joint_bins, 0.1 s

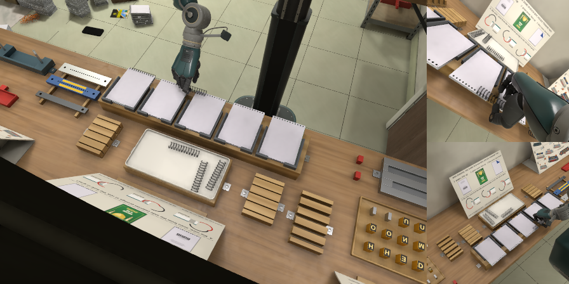R joints 34 76 -80 132 5 -54 84, 378 -220 81, 5 2 -100, 100 3 5, 16, tips 17 25 106, 17 69 108, 6 44 74, -10 41 66, -21 39 59. Torso joints 787. Base. Camera 935 82 817, -46 -18 -87, -38 93 1

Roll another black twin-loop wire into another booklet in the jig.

120 138 128 127 97 154 140 31 128 128 128 128 128 128 128 128 128 128 128 128 128 128 128 128 128 128 128
